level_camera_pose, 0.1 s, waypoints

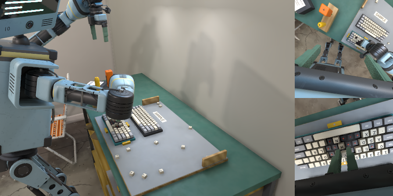R -189 588 1008, -15 99 -7, -40 0 92, 14. L -263 200 1197, 0 100 0, 66 0 -75, 110. Base. Camera 1516, -2 43 90, 100 5 0
R453647502485599493460500592014 L434550549500600500566500425110 B500500500

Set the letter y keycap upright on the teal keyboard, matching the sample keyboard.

R453650502485599493460500592010
